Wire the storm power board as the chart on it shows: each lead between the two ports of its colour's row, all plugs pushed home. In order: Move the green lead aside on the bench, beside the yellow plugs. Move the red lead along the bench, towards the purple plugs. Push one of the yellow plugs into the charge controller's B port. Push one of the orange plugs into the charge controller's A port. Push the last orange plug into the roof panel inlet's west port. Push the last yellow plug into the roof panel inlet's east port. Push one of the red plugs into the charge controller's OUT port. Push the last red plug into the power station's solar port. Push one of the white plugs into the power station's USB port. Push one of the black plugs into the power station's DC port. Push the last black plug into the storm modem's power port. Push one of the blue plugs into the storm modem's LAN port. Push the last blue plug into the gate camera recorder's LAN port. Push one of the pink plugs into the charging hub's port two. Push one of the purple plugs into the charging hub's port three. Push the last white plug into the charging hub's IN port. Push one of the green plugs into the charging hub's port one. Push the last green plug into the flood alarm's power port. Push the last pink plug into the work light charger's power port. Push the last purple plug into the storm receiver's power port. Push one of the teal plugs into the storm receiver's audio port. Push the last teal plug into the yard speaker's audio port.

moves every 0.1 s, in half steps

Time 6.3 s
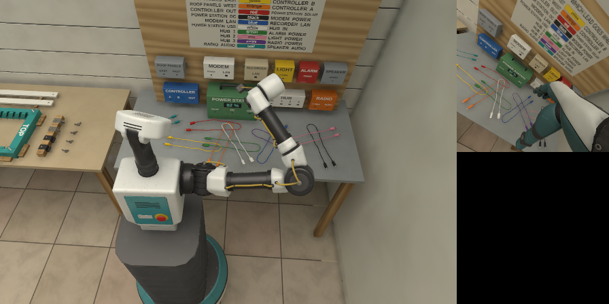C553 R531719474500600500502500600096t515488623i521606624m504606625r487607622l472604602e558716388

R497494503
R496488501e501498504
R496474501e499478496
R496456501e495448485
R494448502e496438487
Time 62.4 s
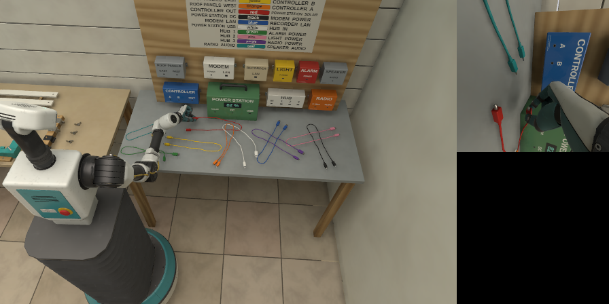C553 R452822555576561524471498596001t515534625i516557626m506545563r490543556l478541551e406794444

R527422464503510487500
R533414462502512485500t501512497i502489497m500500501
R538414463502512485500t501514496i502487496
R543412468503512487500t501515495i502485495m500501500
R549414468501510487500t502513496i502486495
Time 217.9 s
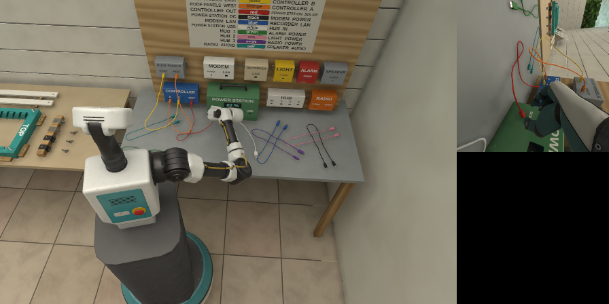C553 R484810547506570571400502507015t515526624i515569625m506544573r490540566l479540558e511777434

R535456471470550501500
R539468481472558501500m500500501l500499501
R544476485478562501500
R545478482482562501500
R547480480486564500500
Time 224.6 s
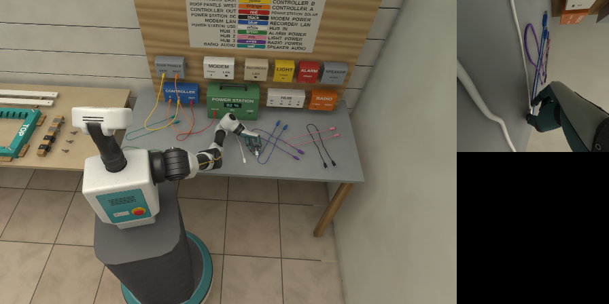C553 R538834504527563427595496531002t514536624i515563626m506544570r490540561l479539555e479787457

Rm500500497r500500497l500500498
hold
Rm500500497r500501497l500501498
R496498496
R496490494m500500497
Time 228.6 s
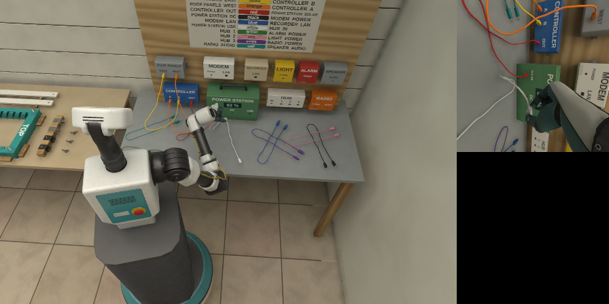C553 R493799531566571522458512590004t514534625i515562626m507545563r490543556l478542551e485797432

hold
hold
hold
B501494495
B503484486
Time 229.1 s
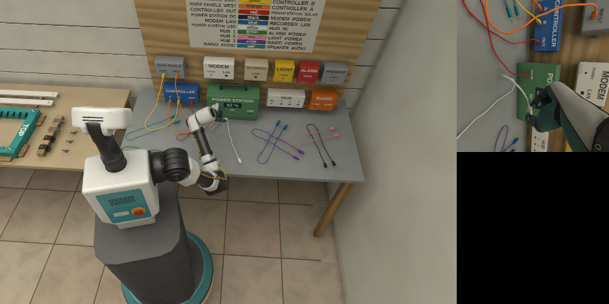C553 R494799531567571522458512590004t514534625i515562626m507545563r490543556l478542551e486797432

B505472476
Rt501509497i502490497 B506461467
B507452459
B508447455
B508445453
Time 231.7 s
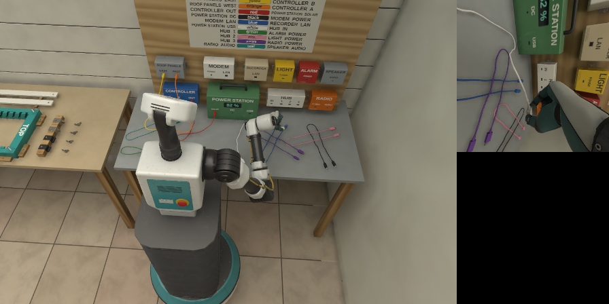C553 R567799518569572509475512596004t514534624i516561626m507545563r490543556l478542551e536797422

R456498534501454504500t502511497
R449498539503446503500t502513496i501489497
R445500540504444505500t502515495i501487496
R445502538506440505500t502516495i502485495m500500499
R446506536506442505500t503518494i503483494
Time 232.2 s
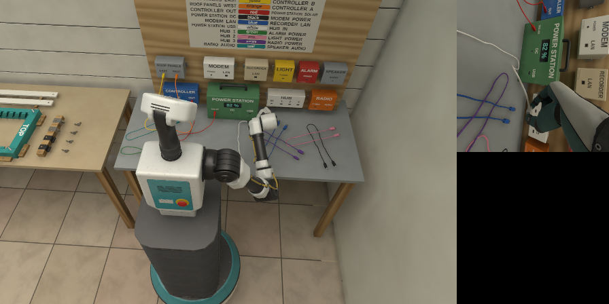C553 R554800530554573543431508572004t514534624i515561626m507545563r490543556l478542551e541795422

R445514532506442506500t503519493i503481493
R444522530506442506500
R445532525507440508500
R446544521507440508500t503518494
R447554518509442510500
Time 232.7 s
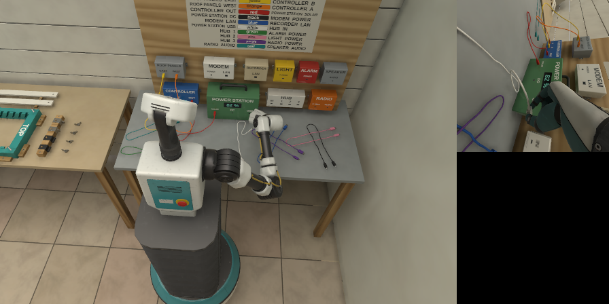C553 R539809537522572566405501531003t514534624i515561626m507545563r490543556l478542551e544792424

R450560520512446511500
R463550537512458511500
R476540551509472508500
R484524557506484505500
R489516552
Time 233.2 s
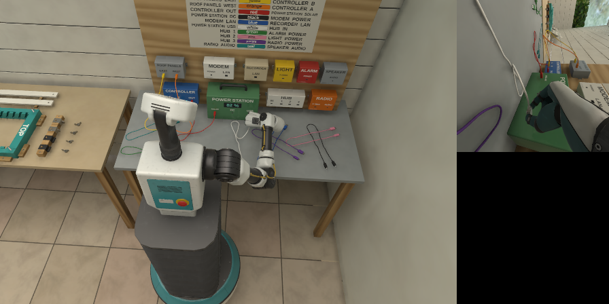C553 R531819548498567574400493503003t514534624i515561626m507545563r490543556l478542551e538792436

R493504531501498502500
Rt502514496i502487496
Rt501509498i501492498
Rt501510497
Rm500500501
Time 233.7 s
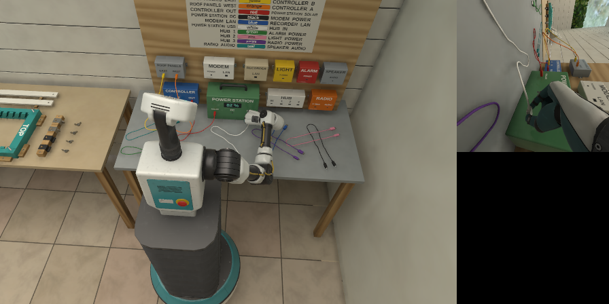C553 R531820551497567574400492503004t514534624i515562626m507545563r490543556l478542551e536791440

Ri502491497
hold
hold
hold
hold
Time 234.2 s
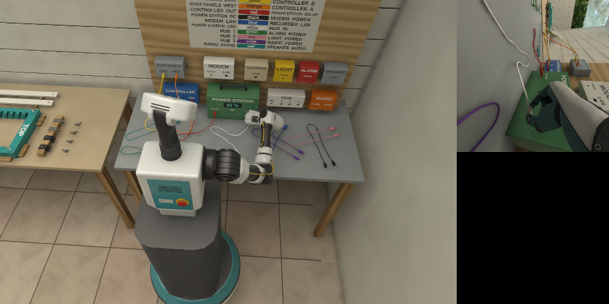C553 R531820551497567574400492503004t513534624i516562626m507545563r490543556l478542551e536791441

hold
hold
R499496496
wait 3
R494496506501502491500
R491498511503504482500t503510498
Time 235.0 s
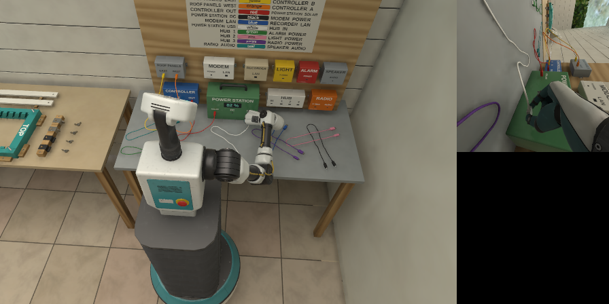C553 R531820551499567574400494504004t513534624i516562626m507545563r490543556l478542551e536791440

R490496514t503511497i501490497
R495496510502502493500t503510497i501491498
R500496506t502510497
R499496503
hold
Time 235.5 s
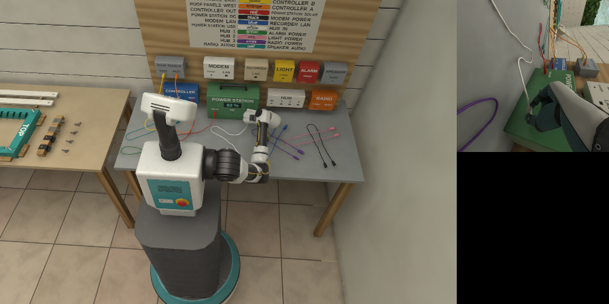C553 R531820554504566575400500505004t514535624i516562626m507545563r490543556l478542551e532792442

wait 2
R497496499
R499496498500498500500
R503498495500488508500
R508498493500480515500
R508496498500484513500i501489497
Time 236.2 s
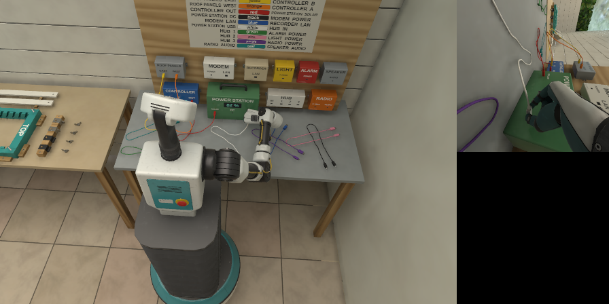C553 R531820553496566575400496498004t514535624i516562626m507545563r490543556l478542551e535790444

R503494503t501509497
R497494503
R497494503i501490497
R497496503
R499496504
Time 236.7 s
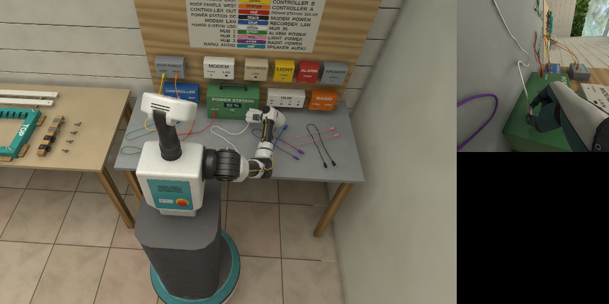C553 R531820554492566575400493495004t514534624i516561626m507545563r490543556l478542551e535788447

R500496506500498500500
R501496510500496500500
R499496511500494500500
R498496507
R498494507499498498500t501511497i502488497
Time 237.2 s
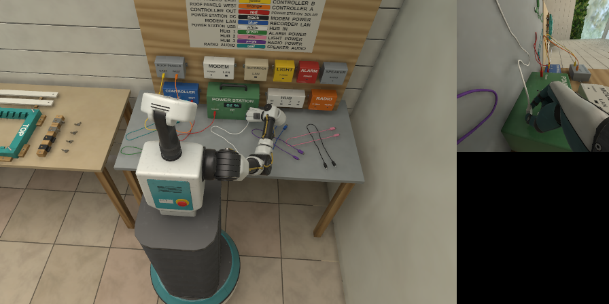C553 R532820556489566574401493492004t515535624i515562626m507545563r490543556l478542551e535786450

R499496504t500512496i502486496
Rt500514496i503484495m500500499
Rt499514495i503481494
Rt499516495i503479493
Rt499516494
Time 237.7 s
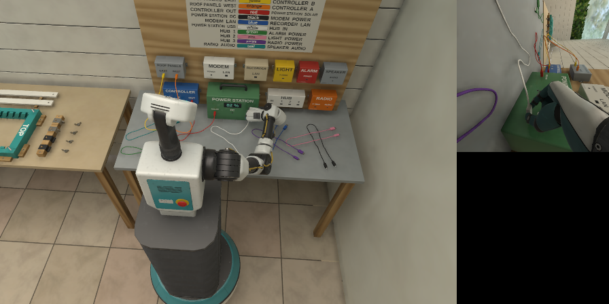C553 R532820556489567574401493492003t516536624i516563626m507545563r490543556l478542551e535785451

R499498504t500525490i504471488m500500501
R502500508500496500500t501530486i506466484
R503498510t502531485i506466483
R502496512i505465483
R500494513t502529486m500500499
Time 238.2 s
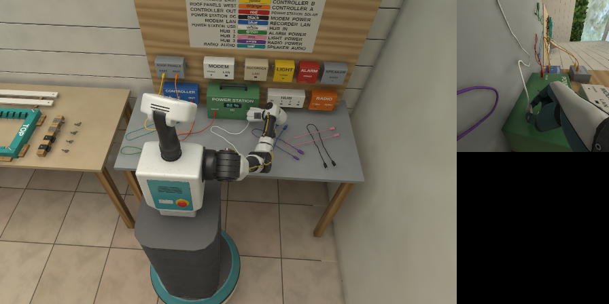C553 R532820557488567573401493490001t516537623i516563626m507545563r490543556l478542551e535784453

R500492515502500499500
R501490516
R499490517
R499494517t498527487
R501500516502500499500
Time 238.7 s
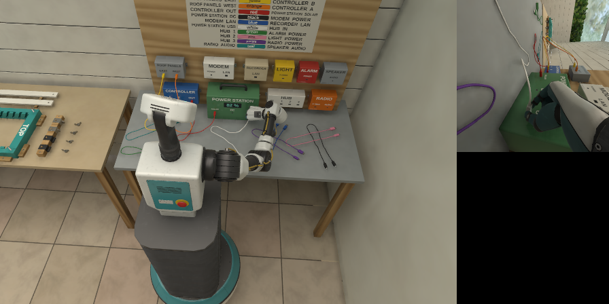C553 R532819558487567573401493489000t520539623i515563627m507545563r490543556l478542551e534783454

R501504518
R501502518t495525488i507463482
R502498520501500497500t499526487i507463482
hold
hold
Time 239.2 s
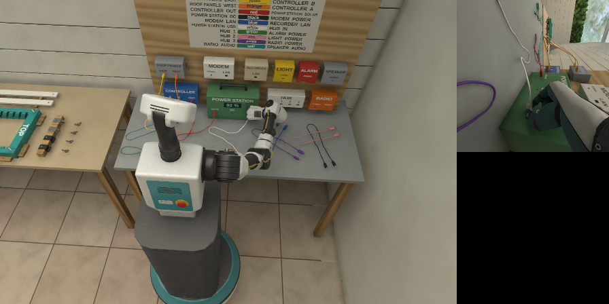C553 R532819559486567573401493488000t523542621i515565627m507545563r490543556l478542551e534781456

Rt495523490
hold
hold
hold
hold
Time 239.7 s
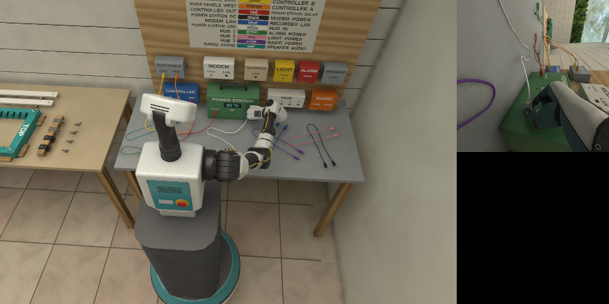C553 R532819559486567573401493488000t525543621i515565627m507545563r490543556l478542551e534781457

R499502503502506499500t491519491i507464483
R496500495502510499500t490515493i506468486
R496500489502508499500t489512495i505470488
R498498486t490513495i505473490
R497498482502504499500t492514495i503477492
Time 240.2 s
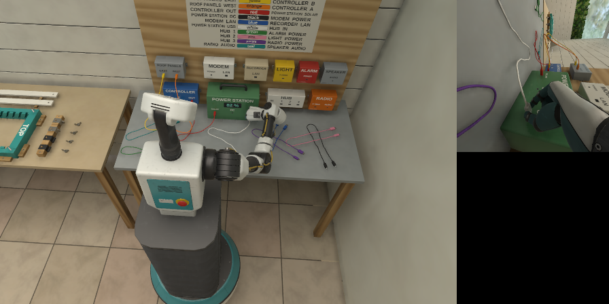C553 R532820558490566574401493492001t520538623i518563627m507545563r490543556l478542551e535785452

R494498481502506499500t499516495i499480493
R495496478t507511497i497487496
R496496480t508507498i500491497
R498496486m500500501
Rt503509497i501492497r500500501l501500501
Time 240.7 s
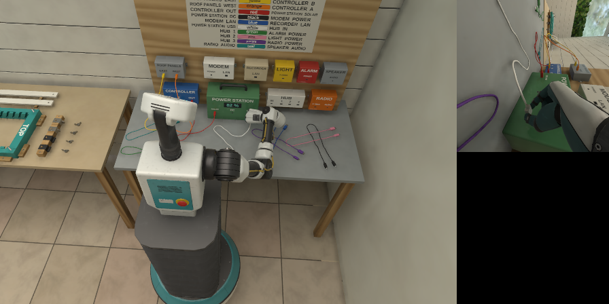C553 R531820554492566575400494495004t517534625i516562626m507545562r490543556l478542551e536788446

Rt501509497i501492498m500500502
hold
hold
hold
hold
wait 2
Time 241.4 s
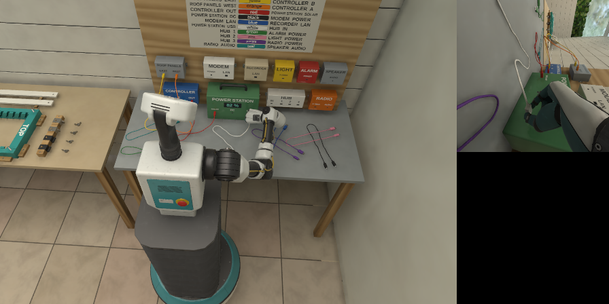C553 R532820553492566575400494495003t519536624i515563626m507545564r490543557l479542552e536788445

hold
hold
Rt499508498r500499501l500499501
hold
hold
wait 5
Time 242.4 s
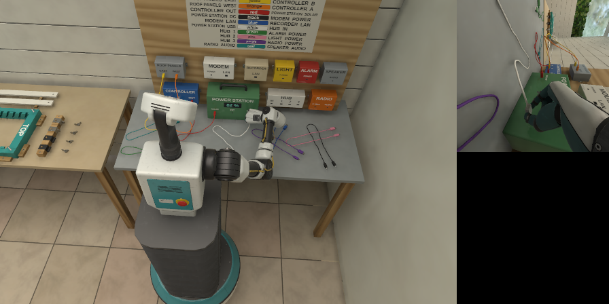C553 R532820553492566575400494495003t518536624i515563626m507545564r490542558l478541553e536788445

R496492501496504489500t500509497
R495488504493506477500r500501499l500500499
R493488504496506480500t501510497i502490497
R495492506t500509497i501490497m499500499l500501499
R499496504r500500499
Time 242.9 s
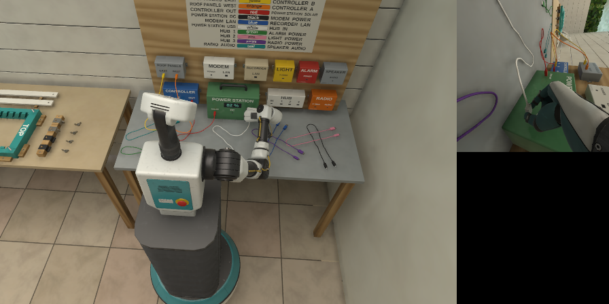C553 R531819555502568573400504498003t519536624i515563626m506545564r490543557l478541552e532790447

R499496504
R499498503
R497496505
R498494507499498498500
R499494509499496498500
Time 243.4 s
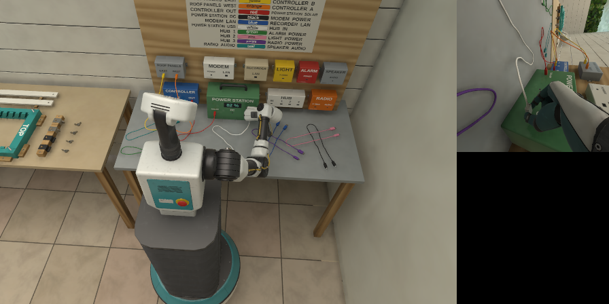C553 R532819556501568573400505497003t519536624i515563626m506545564r490542557l478542552e532789449

R500496508498496501500
R500498506498496501500
R501496504
hold
Rt500511496i501489497
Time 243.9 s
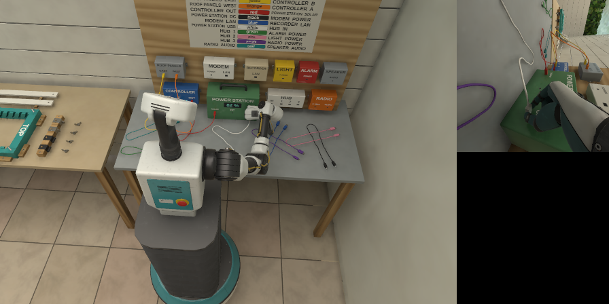C553 R532819558499569572400504495002t519536624i515563626m506545564r490542557l478542552e532787452

Rt501513496i502487497
Rt500508498i502490498
R498496501t500509497i502489497
R497496505t500510496i502486496r499501499
Rt501513495i502485495l500500499
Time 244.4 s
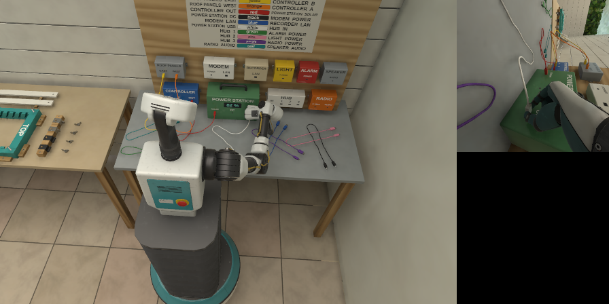C553 R532819558499569572400504495002t520537624i515564627m506545563r490543556l478542552e531786452

R499496504t501515495i502484495m500500499
Rt500516494i503482494
Rt500517494i503480494
hold
Rt500520492i504476492
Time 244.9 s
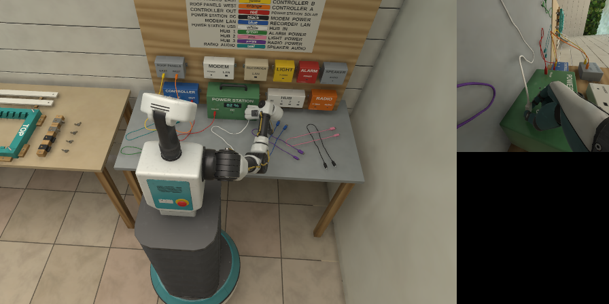C553 R532819558499569572400504495000t522539623i515564627m506545563r489543556l478542551e531786453

R501500504500498500500t501528486i507467486m500500501
R502504506500496500500t501529485i507465484
R502502508
R503498510i507464484
R504494511
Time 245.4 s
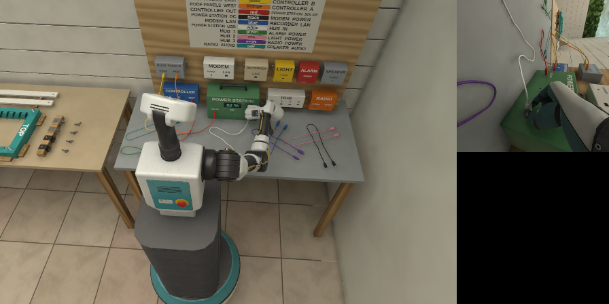C553 R532819559497570572400504493000t524541622i515565627m506545563r489543556l478542551e531785454

R504490513
R504490513501500497500
R503492516t497526486i507463483m500500499
R503498516
R501502518
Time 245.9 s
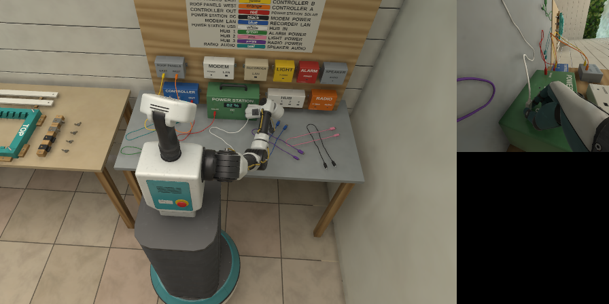C553 R532818560497570571400504491000t525543621i515565627m506545563r489543556l478542551e531784456

R502502520t495524488
R502500520502502499500t494522489i508461482
hold
R503502516
hold
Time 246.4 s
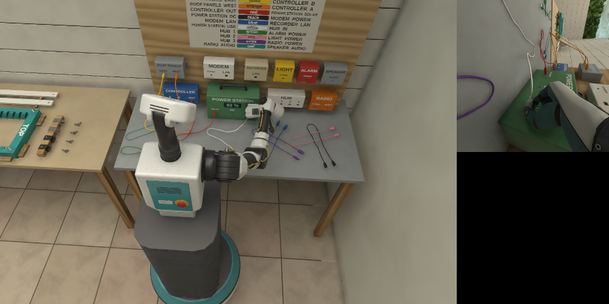C553 R532818560497570571400504491000t527545620i515566627m506545562r489543556l478542551e531783457

hold
hold
R500504506504506499500
R498504501504510499500
R499504498
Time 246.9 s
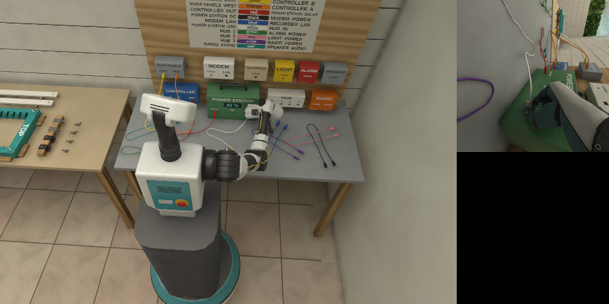C553 R532818560499569572400504495000t527544621i515565627m506545562r489543556l478542551e531784455

R501502502502506499500
hold
hold
hold
R501500496t493519491i507464484
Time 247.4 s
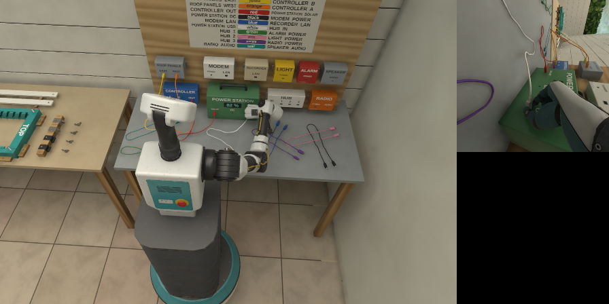C553 R532819560500569573400504496000t527544621i515565627m506545562r489543556l478542551e531785454

R501500489t492515494i506468487
R499502484500502500500t492513495i505471489
R496498480500504500500t491507498i504479494m500501500
R493496479t491503499i502487496r500500499
R496496480t494505498i499488496
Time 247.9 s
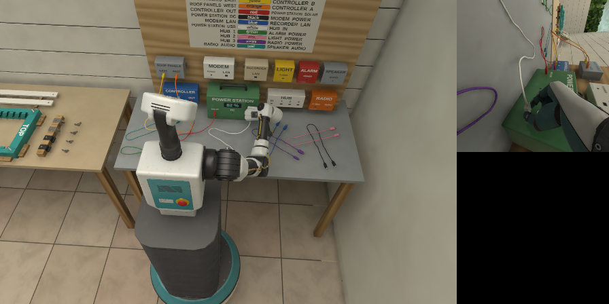C553 R532819556502569573400505498003t520536624i516563627m506545562r489543556l478542551e532788449

R496496487t498508498i500489497m500500501r501500500
R498496494t499508498r500500501l501500501
Rm500499502
hold
hold
R497496497i501490497r500499501l501499501
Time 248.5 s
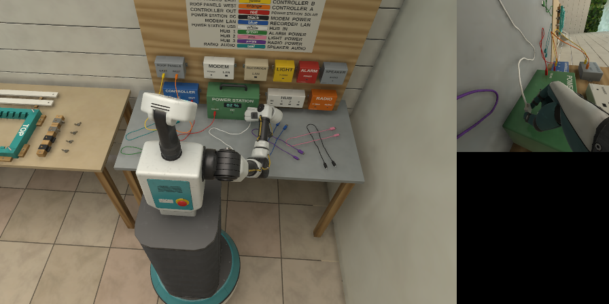C553 R532819555502569573400504498003t520536624i515563627m506544564r490543557l478542551e532789448

Rm500500501
hold
hold
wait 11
R496496501498500494500
R494498502496500489500t499509497i501489497
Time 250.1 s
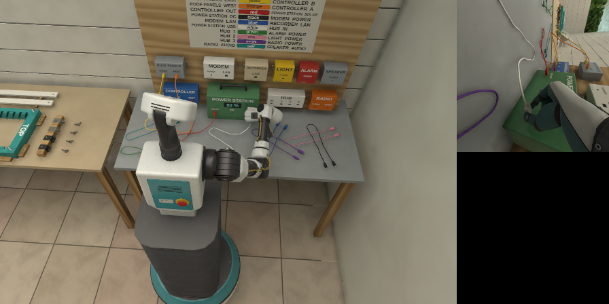C553 R532819555502569572400506498003t520536624i515563627m506544565r490542558l479541552e532789448

R494496506496500489500m500500499l500501500
R497496505r500501499
R498496507
R500498506
R500496508500498500500
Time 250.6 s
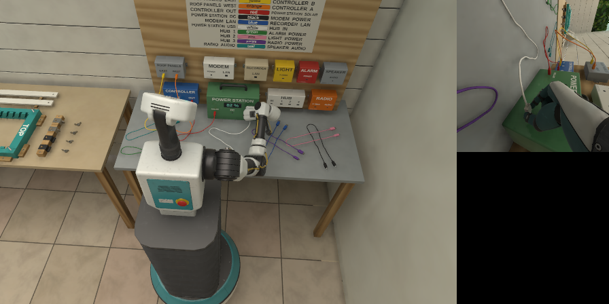C553 R532820557506570571401510498002t520536624i515563627m506544564r490543557l478542552e529789451

R500496508500496500500
R499494509498494501500
R500496506
R499494504500498500500t499510497l500500499
Rt500512496i502487496m500501499r500500499
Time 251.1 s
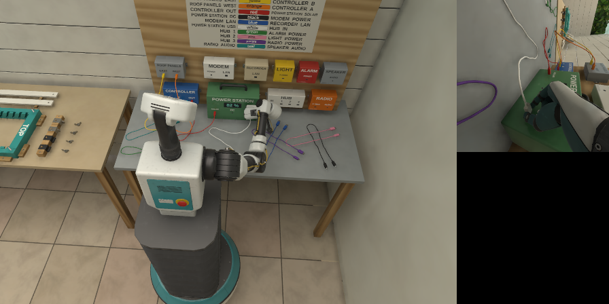C553 R532819559503571571401510494002t521536624i515563627m506544564r490543557l478542552e529786454

R499496503t501514495i502486496
Rt501516494i502485496
Rt501518493i502484495
Rt501518492i503482494
Rt501519492i503479493
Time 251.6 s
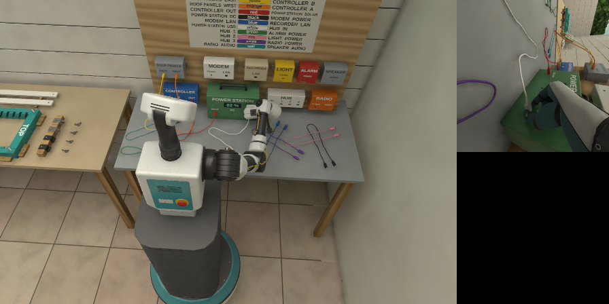C553 R532819559503570571401510494000t524540623i515565627m506545563r490543556l478542551e529786454

R501498502500498500500t502527486i506469487
R501500504500496500500t501528485i507466485
R501498504t498522489i505471489
R501496504499498498500t492510496i503480493m500500499r500501499l500501499
R499494504t487505499i502484495
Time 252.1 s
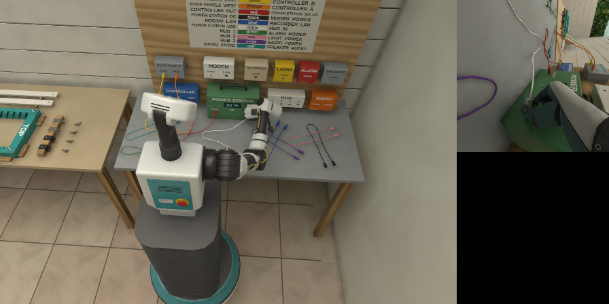C553 R532820560501571571401510492000t534546620i515562626m506545563r490543556l478542551e529785456

R497488505t487507498i503483494r500500499
R498486507t487511496i503479493l501500500
R497488509t488515494i504476491m500500501
R497492511t488518492i505473489
R498496513503498501500t488520490i506470487
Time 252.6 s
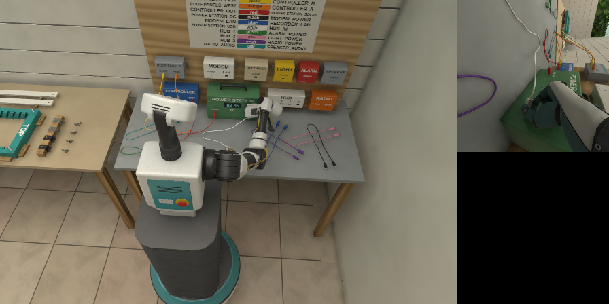C553 R533819560502572570401510492000t534546620i515562626m507545563r490543555l478542550e529784457

R498496513t488521490i507467485
R498496515t487520490
Rt485520491
hold
hold
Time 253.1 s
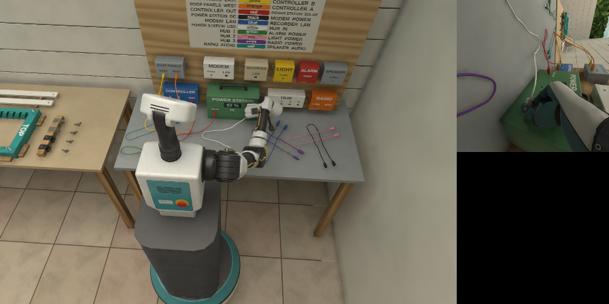C553 R532819561500572570401509491000t536548619i515561626m507545563r490543555l478542550e529782459

hold
R496496508504506499500t483517492i506470486
R496496499504510499500t481513494i505474489
R494496494504508499500t480511496i504477491
R496496489t480510497i504479492
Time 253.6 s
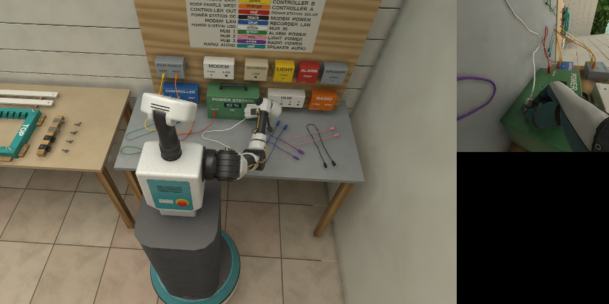C553 R532819560503571570401510495000t534545620i515561626m507545563r490543555l478542550e529785456

R495494485t481510497i504480493
R495494483t483511496i504481493
R494494481502502499500t487513495i503480494
R496496480502504499500t494510496i501486496
R497496484t499506498i500489497
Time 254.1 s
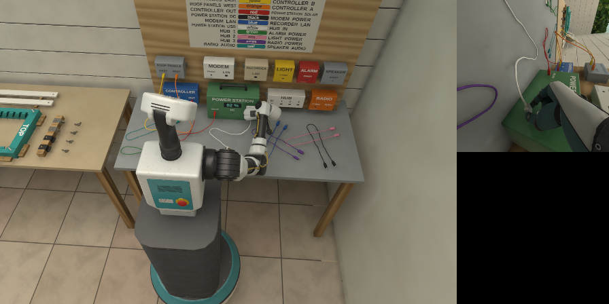C553 R532819556505570571401510496002t517538624i515564627m507545563r490543555l478542550e530788450

Rr500500501l500499501
R497496497t501507498m500499501
Rr500499502l500499502
hold
hold
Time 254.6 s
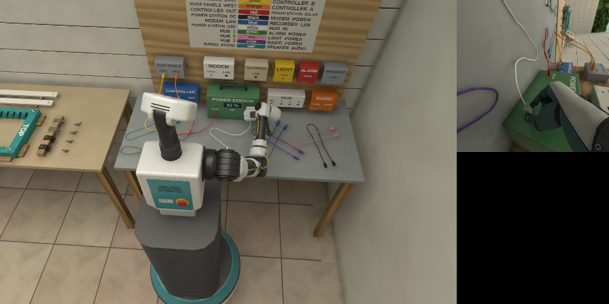C553 R532819556505570571401510497003t518536624i515564627m507544564r490543557l478541552e530789449

hold
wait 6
Rt500507498m500500502
hold
hold
hold
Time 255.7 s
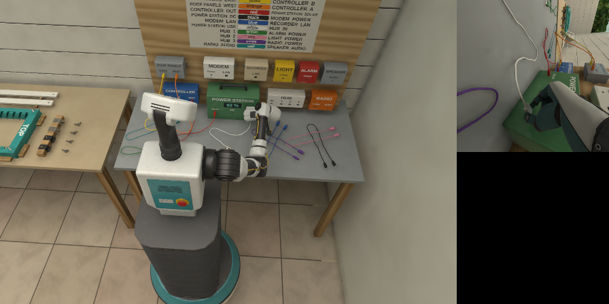C553 R532819556505570571401510497003t519536624i515563627m507544565r490542558l478541552e530789449

hold
hold
R497494499492504500500t500509497m500500499l501500500
R496490501484506503500
R494488502480506502500r500500499
R497488503482506501500i502489497
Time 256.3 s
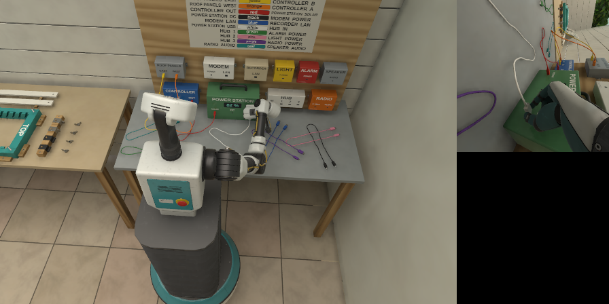C553 R531818556506576565400509499002t519536624i515563627m507544565r490542558l479541552e529787453

R499492503487504500500
R499494504
R499496503
R497494503
R497496505
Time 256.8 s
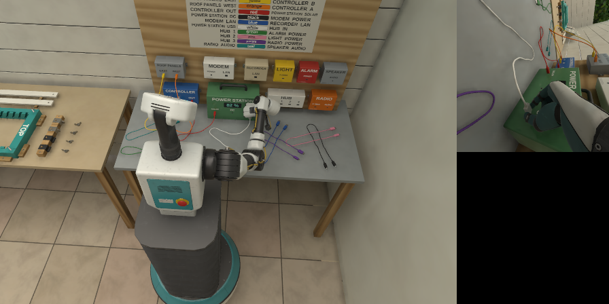C553 R531818557507579561400509500002t519536624i515563627m507544565r490542557l479541552e528785456

R497496505
R500496506500498500500
R500496508500496500500
R500496508498496501500
R500496506498496501500
